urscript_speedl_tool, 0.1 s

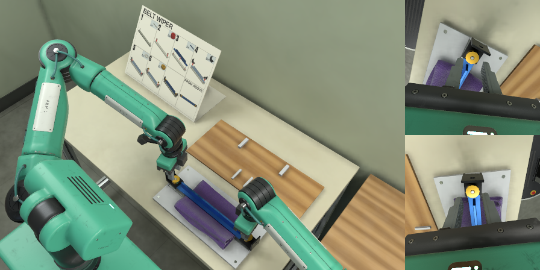R 122 1045 468, 0 100 1, -61 0 -79, 34. L -105 1043 671, -1 100 0, 44 0 90, 32. Base. Camera 1131, -1 79 62, 100 1 0

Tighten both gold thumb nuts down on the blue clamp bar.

speedl(in_tool([0.016, 0.001, -0.129, 0.00, 0.00, 0.00]), a=5) # right
rq_move(127) # right
speedl(in_tool([0.011, 0.009, -0.132, 0.00, 0.00, 0.00]), a=5) # left
rq_move(123) # left
set_base([0.000, 0.000, 0.00])
